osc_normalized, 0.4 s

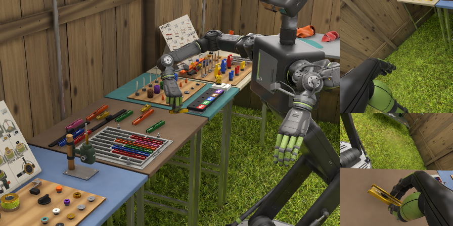R 372 -337 867, 3 0 -100, -12 99 0, 14, tips 15 32 125, 24 61 125, 6 61 126, -9 40 58, -21 40 53. L 289 528 1059, 1 0 -100, -76 -65 0, 96, tips 15 12 123, 21 -106 124, 4 -106 125, -13 -107 122, -28 -104 102. Base. Camera 1011 1728 1753, -26 -88 -39, -96 28 1

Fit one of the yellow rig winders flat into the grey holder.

[0.383, 0.415, 0.007, 0.002, -0.046, -0.430, 0.99, -0.006, 0.002, -0.001, 0.000, 0.000, 0.000, 0.000, 0.000, 0.000, -0.006, 0.011, -0.012, -0.002, 0.005, -0.011, 0.002, 0.000, -0.001, 0.000, 0.000, 0.000, -1.00, 0.000, 0.000, 0.000, 0.000, 0.000, 0.000, 0.000, 0.000, 0.000, 0.000, 0.000, 0.000, 0.000, 0.000, 0.000, 0.000, 0.000, 0.000]
